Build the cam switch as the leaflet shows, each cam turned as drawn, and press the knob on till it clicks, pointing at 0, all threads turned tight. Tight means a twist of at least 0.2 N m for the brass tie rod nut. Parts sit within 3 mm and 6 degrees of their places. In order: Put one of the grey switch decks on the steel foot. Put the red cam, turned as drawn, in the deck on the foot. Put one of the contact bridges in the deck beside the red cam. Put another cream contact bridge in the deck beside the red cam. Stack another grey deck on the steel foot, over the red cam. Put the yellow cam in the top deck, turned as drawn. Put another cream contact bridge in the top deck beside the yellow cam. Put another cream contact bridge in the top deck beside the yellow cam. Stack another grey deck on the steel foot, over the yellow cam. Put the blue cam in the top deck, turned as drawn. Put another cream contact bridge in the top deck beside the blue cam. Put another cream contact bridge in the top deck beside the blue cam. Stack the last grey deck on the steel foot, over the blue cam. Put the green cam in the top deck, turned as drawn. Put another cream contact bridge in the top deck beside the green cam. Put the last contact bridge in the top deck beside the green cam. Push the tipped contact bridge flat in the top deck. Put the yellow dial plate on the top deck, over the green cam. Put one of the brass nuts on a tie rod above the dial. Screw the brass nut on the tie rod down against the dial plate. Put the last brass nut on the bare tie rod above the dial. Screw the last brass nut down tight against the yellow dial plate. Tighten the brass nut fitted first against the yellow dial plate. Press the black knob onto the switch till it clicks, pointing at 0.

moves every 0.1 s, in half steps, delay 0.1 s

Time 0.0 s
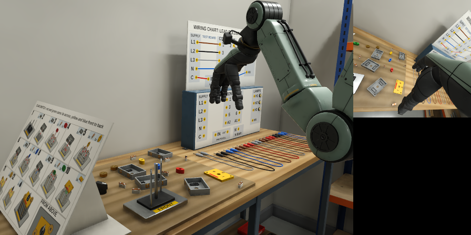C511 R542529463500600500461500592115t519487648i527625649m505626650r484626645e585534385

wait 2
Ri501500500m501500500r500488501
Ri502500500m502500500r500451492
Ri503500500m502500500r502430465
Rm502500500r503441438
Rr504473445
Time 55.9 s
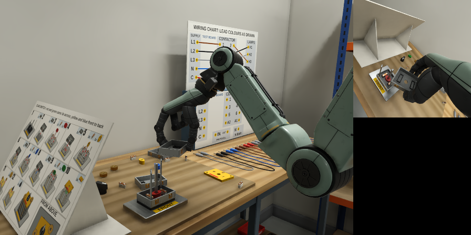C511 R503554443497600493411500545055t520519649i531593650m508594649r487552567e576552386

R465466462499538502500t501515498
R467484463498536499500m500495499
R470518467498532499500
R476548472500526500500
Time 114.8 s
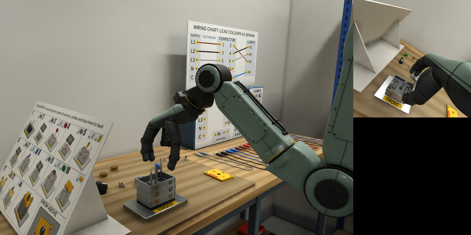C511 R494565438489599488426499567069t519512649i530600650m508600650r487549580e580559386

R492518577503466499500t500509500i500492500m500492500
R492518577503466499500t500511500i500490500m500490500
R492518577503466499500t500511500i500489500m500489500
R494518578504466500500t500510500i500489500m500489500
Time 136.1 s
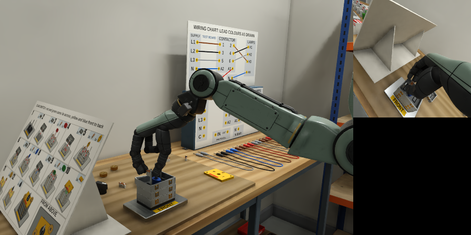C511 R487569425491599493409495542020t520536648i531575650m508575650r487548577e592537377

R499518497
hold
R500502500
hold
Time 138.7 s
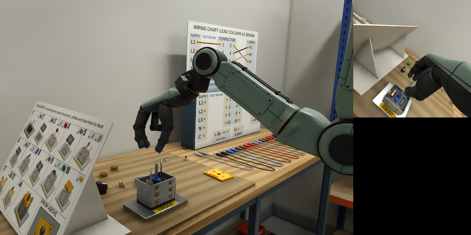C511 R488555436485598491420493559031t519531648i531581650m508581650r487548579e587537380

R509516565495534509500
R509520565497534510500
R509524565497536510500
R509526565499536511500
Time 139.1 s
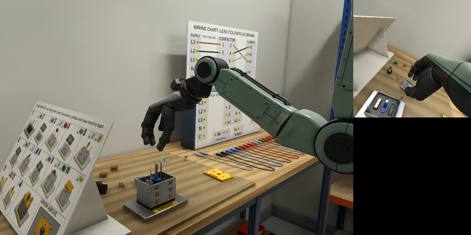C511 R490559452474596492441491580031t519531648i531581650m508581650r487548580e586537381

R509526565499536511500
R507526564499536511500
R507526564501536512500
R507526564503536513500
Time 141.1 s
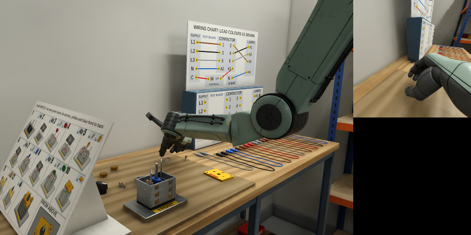C511 R496586520462579548560481578031t519531648i531581650m508581650r487548580e562528407

hold
hold
hold
R499510497
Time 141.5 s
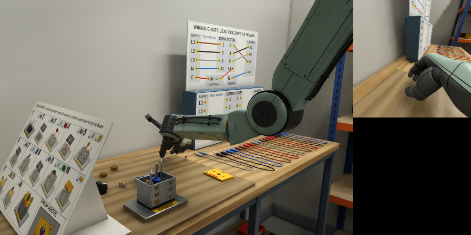C511 R496587521463578550562481576031t519531648i531581650m508581650r487548580e560527408

R499520497
R498520499
R498516499
R501510498
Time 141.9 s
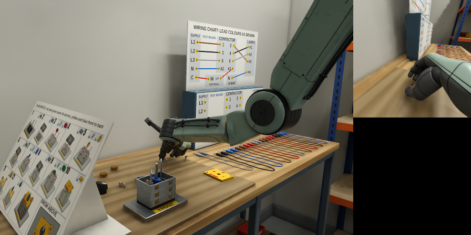C511 R496590520463578550562481576031t519531648i531581650m508581650r487548580e559527409

hold
hold
R500500500t500504500i500498500m500497500
Rt500505500i500496500m500495500
Rt500505500m500495500
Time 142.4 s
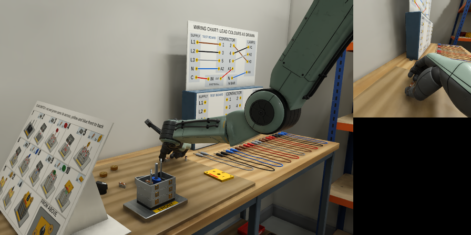C511 R496591520463579550562481576028t519533649i531580650m508580650r487548580e559526409

Rt500504500i500496500m500496500
Rt500501500i499500500m500499500
Ri500501500r500500498
Rt500502499i500499500m500498499
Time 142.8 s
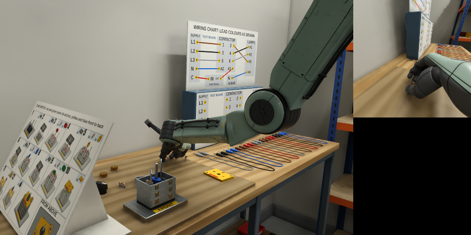C511 R496591520463579550562481576021t519536649i531576650m508576650r487548580e559526409

Ri500499500r500500498
R500496500i500499500
R500486500t500501500r500500499
R500476500
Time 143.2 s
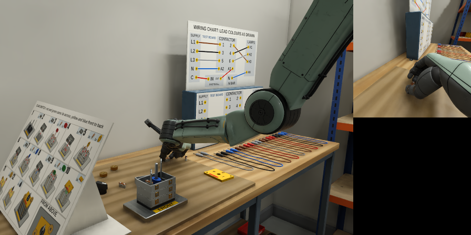C511 R496591520463579550562481576020t520537648i530576650m508576650r487548577e559526409

R500474500
R500480500m500499500
R500490500
hold
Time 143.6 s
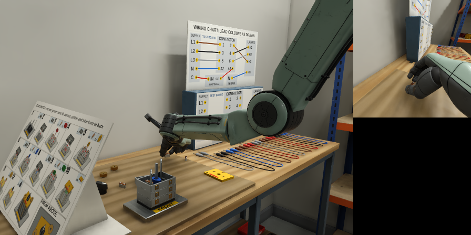C511 R496586520463579550562481576021t520536648i530576650m508576650r487548577e560527408

hold
R500490491500494500500
R502480479500488500500
R504474462500480500500
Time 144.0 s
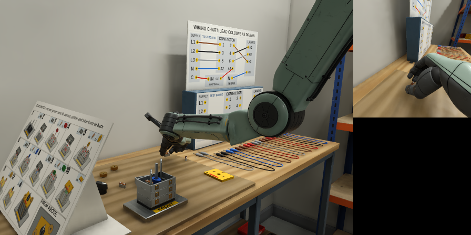C511 R496585520462579549561481577021t520537648i530576650m508576650r487548577e561528407

R504472453500472500500
R503474445500466500500
R503474441501464503500
R502476438501464503500
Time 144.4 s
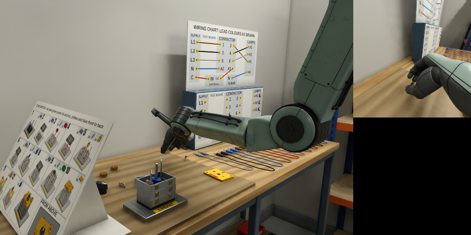C511 R496579509454579540544481588021t520537648i530576650m508576650r487548577e572534397

R501476440500464500500
R501476440500464500500
R501476440500464500500
R501478440500464500500
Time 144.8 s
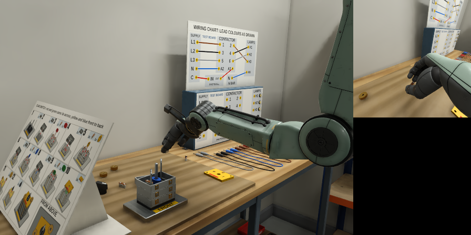C511 R496574495444579526519481596021t520537648i530576650m508576650r487548577e583537386

R501478440499464502500
R501478440499462502500
R501478442500462500500
R499478441498464499500
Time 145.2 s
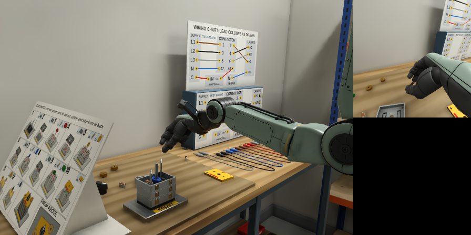C511 R497569481439579511492481598021t520537648i530576650m508576650r487548577e590537378

R499478441497464501500
R500478439499462502500
R499478441499462502500
R499478441498464499500
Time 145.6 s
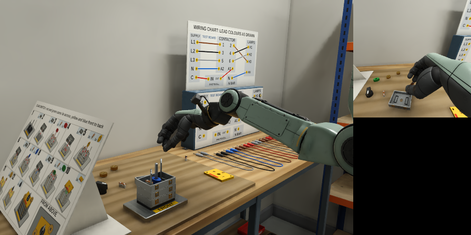C511 R497563467439579494466480592021t520537648i530576650m508576650r487548577e593537374

R499478441498464499500
R497480440497462501500
R497482440497462501500
R499486441498462499500
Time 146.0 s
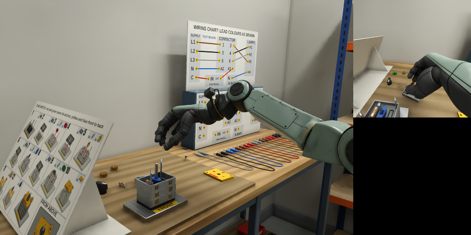C511 R496558451443579476440480578021t520537648i530576650m508576650r487548577e594537372

R499488441498464499500
R497496445498466499500
R498508452496470498500
R498520465496478498500
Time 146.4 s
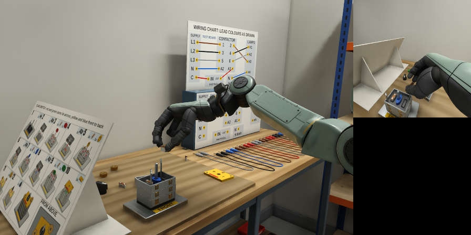C511 R497556440450579464424480562021t520537648i530576650m508576650r487548577e594537373

R499526479498486499500
R500518491
hold
hold
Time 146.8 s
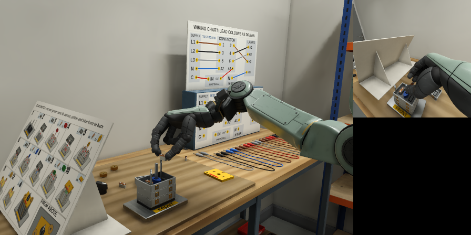C511 R497560434455579458417481553021t520537648i530576650m508576650r487548577e594537373

hold
R499502502497500501500
R498506504495500504500m500498499
R498510504495500504500
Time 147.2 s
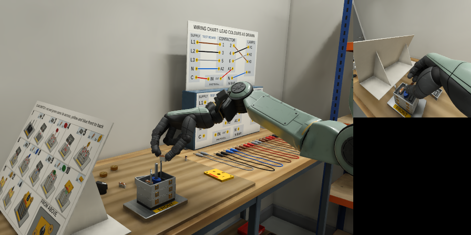C511 R496560434454578457417481553021t520537648i530576650m508576650r487548577e593537374

R498516504496500503500
R497530501
R500544500m500499500
R501544498
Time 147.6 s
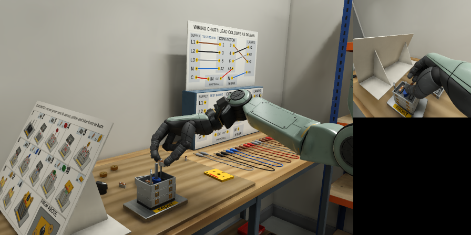C511 R496565435453576455418481553020t520537648i530576650m508576650r487548577e593537374

R503534499
R503524499
R504516500
R503508499
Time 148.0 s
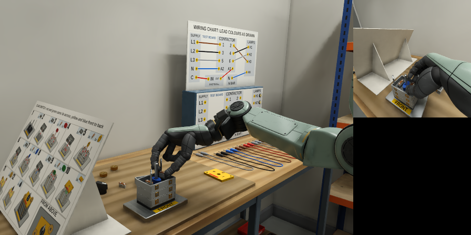C511 R496572434453576455418480553021t520537648i530576650m508576650r487548577e593537373

hold
hold
hold
R500498500503498499500
R501496498505498496500
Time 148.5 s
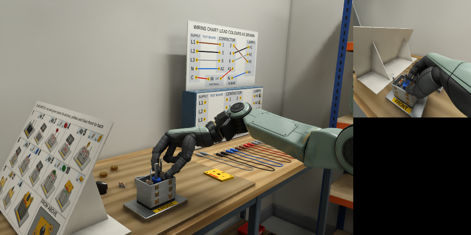C511 R497573434453577456417480553021t520537648i530576650m508576650r487548577e594537373

hold
hold
hold
R498500499504500497500
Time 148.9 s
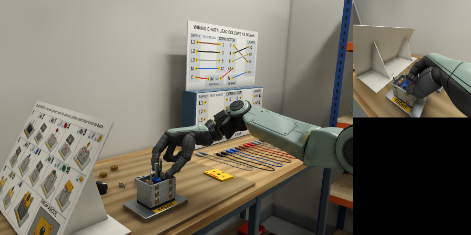C511 R497572434455578457417481552021t520537648i530576650m508576650r487548577e594537373

R498500499505500496500
R498500499
hold
hold
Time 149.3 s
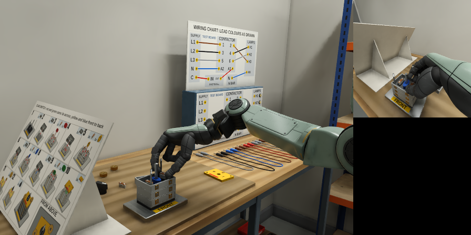C511 R496572434456580458417482552021t520537648i530576650m508576650r487548577e594537373

R502500501499502502500
R502500501496502503500
R502500501496500503500
hold
hold
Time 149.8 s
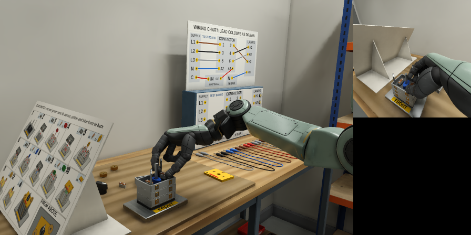C511 R497572434455578457417481553021t520537648i530576650m508576650r487548577e594537373

hold
R500500500499500502500
R500500500495500504500
hold
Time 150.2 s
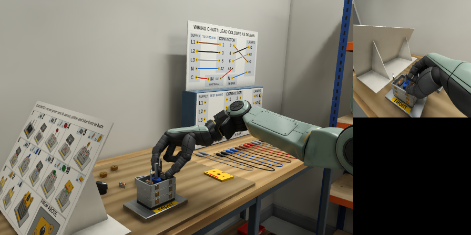C511 R497572434454577456417481553021t520537648i530576650m508576650r487548577e594537373

hold
hold
R500500500504500497500
R500498500505500494500
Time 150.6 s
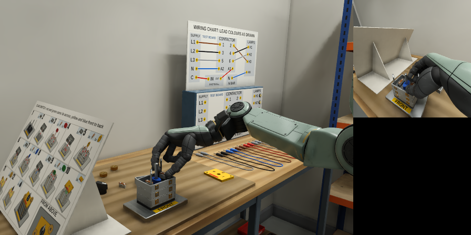C511 R497572434454577456417481553021t520537648i530576650m508576650r487548577e594537373

hold
hold
hold
R500502500498500504500
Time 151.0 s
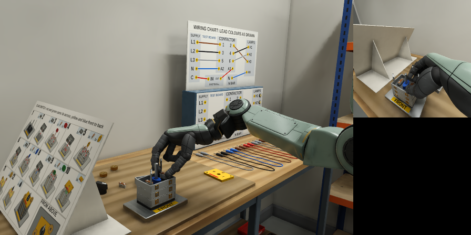C511 R497572434456579457417482553021t520537648i530576650m508576650r487548577e594537373

R502502501495502506500
R502500501495502504500
hold
R500500500
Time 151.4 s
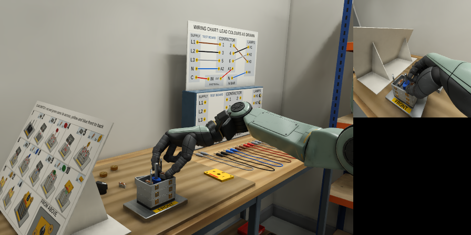C511 R497572434453576456418481554021t520537648i530576650m508576650r487548577e594537373

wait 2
Rt500501500m500499500
Rt500499500m500501500
Ri500501500
Rt500498500i500502500m500501500
Rm500502500
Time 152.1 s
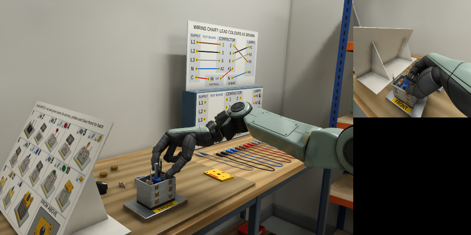C511 R497572434453576456418481554022t519536648i530577650m508577650r487548577e594537373

Rr500500502
Rt500499500
Rr500500502
hold
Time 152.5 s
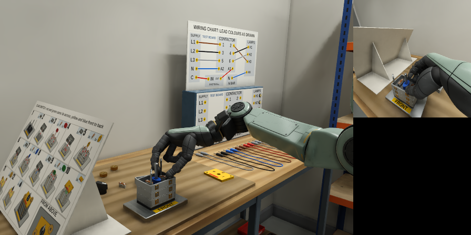C511 R497572434453576456418481554025t519535648i530578650m508579650r487548578e594537373

hold
R498484499
R496464498
R498444499
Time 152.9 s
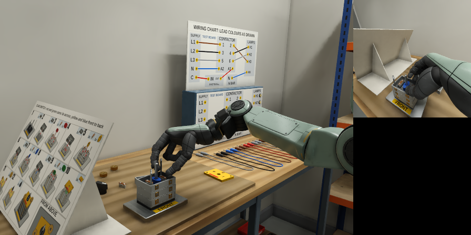C511 R496570434453576456418481554025t519534648i530578650m508579650r487548579e594537373

R498430504501502498500t500498500i500502500m500502500
R494426515505506494500t500494500i500506500m500505500r500500501
R490436524513512488500t500491500i500509500m500508500
R485464533515516483500t500489500i500510500m500510500
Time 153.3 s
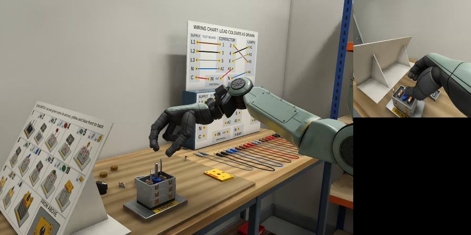C511 R496555436454579460419481556033t519531649i530582650m508582650r487548580e593537374

R484492537516520481500t500489500i500511500m500511500
R483514538517522480500t500489500i500511500m500511500
R482524540516522477500t500489500i500511500m500511500
R482532540515522476500t500491500i500508500m500508499
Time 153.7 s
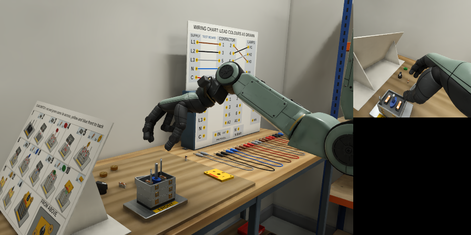C511 R492555445462590477426486566060t519517649i531596650m508596650r487548580e591537378

R484536541515522476500m500505500
R484540541513524475500m500502500
R482542540511524474500
R482546540511524474500
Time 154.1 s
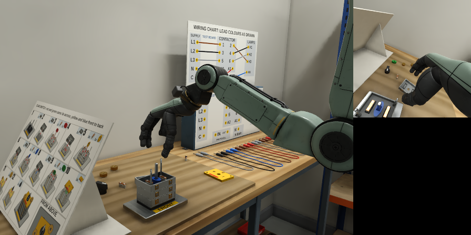C511 R489563455477597491437492577073t519510649i531602650m508602650r487548580e585537383

R482552540508524475500
R483558538506522476500
R485560533505518478500
R489552521504512484500
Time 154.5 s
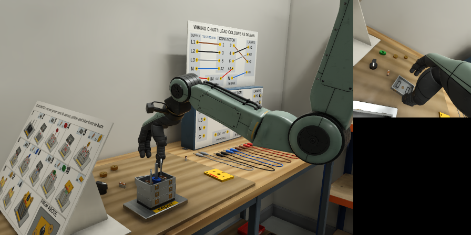C511 R486575464494600498450499586073t519510649i531602650m508602650r487548580e576536389

R495540511504508493500
R501522503
R503508499500500500500
hold
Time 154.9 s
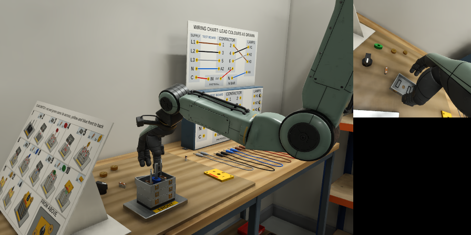C511 R485582466500600500454500589073t519510649i531602650m508602650r487548580e572535391

R500500500
R498502499
R498516499
R500530500
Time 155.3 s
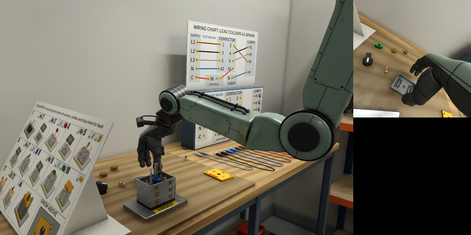C511 R485584466500600500454500589073t519510649i531602650m508602650r487548580e572535391

R500536500
R500536500
R499530502
R500522500
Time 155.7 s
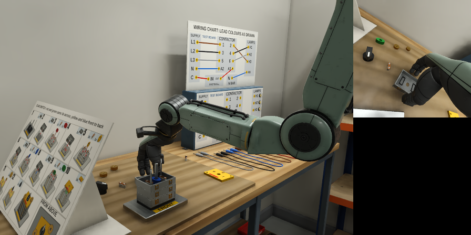C511 R485591466500600500454500589073t519510649i531602650m508602650r487548580e572535391

hold
R500502500
hold
Rt500504500i500496500m500496500
Rt500506500i500495500m500495500
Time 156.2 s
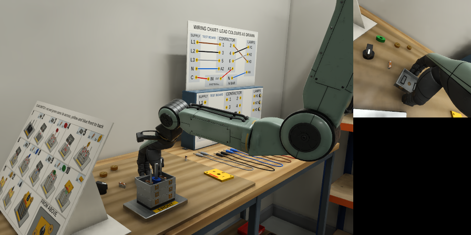C511 R485593466500600500454500589073t519510649i531602650m508602650r487548580e572535391

Ri500495500m500495500
Rt500505500i500495500m500495500
Rt500504500i500495500m500495500
Rt500504500m500496500
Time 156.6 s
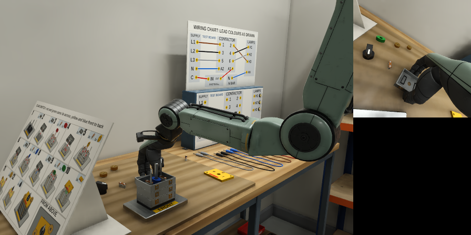C511 R485593466500600500454500589060t519516649i530595650m508596650r487548580e572535391

Rt500502500i500499500m500499500
Rt501509499i500496500m500496499r500500497
Rt501517498i499493499m500493498r500500496
Rt501519498i499492499m500492498
R500494500t501520497i499489499m500489498r500500496
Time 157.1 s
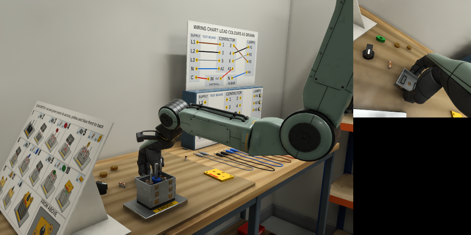C511 R485593466500600500454500589056t519519648i530593650m508593650r487548577e572535391

R500484500
R500478500t501518497r500500497
R500474500t501516498i500491499m499491498r500501497
R500478500t501513498i500493499m499493498r500501497
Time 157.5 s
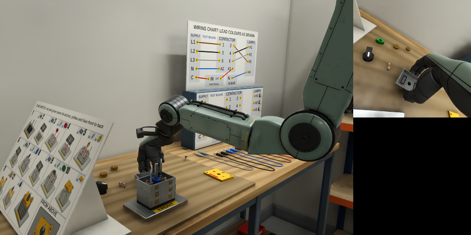C511 R485590466500600500454500589055t519519649i530593650m509593650r487549573e572535391

Rt501511499i500494499m499494499r500501497
Rt501509499i499495499m500495499r500501497
Rt501509499m500496499
Rm500495499r500501498
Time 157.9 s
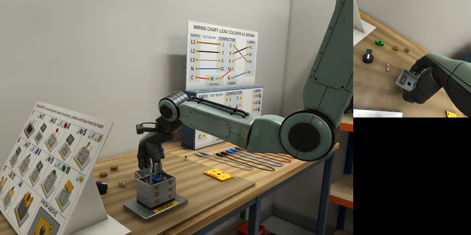C511 R485587466500600500454500589056t520518649i530593650m508593650r487550569e572535391

R501490498t500513499i500494500m500494499r499502499
R501474498t500515498i500493499m500493498
R501454498t501516498i500492499
R501436494500498500500t501514498i499493499
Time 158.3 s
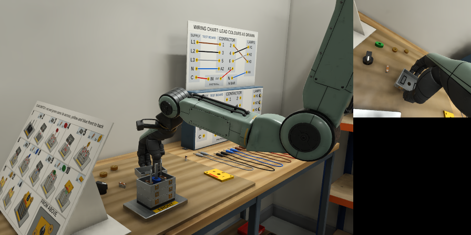C511 R485582466500600500454500589055t519518649i531592650m508593650r486552568e572535391

R502422483500496500500t501513499m500494499
R506414471500494500500t501512498i499494499
R509420455498490499500
R510434436498484499500t501512499i500495500m499495499
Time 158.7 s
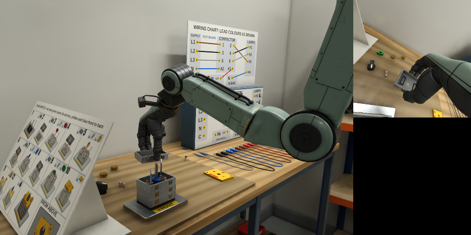C511 R486566461499600501451499587056t519518649i530592650m509593650r486552568e572535390

R514456420499480497500t501513499i500494500m499494499
R518480408499478497500t501515498i500493499m499493498
R518498408498478499500t501514498
R516506416498478499500t501512499i500494499m500494499
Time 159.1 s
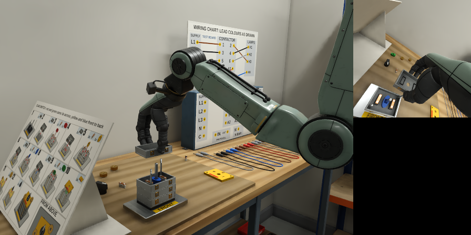C511 R489558444500600501439499579055t519518649i531592650m508593650r486552568e578536385

R511510434498482499500m500495499
R508514454498488499500
R505514473
hold
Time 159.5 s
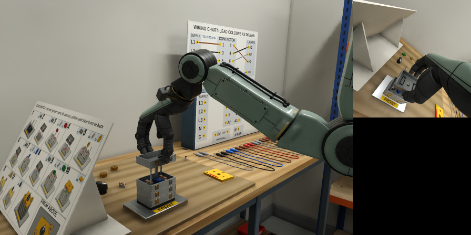C511 R492561431500600501430500572056t519518649i531592650m508593650r486552568e588537378

hold
R500500500499498502500t500511498i499495499
hold
hold
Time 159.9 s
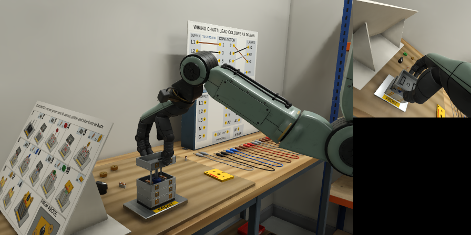C511 R491561430499600500429499571056t519518648i530592650m508593650r486552568e588537378

R504480502t501516498i500493499m500493498
R510462507500496500500t501520497i500491499m500491498
R529462526500486500500t502521497
R551476542500476500500
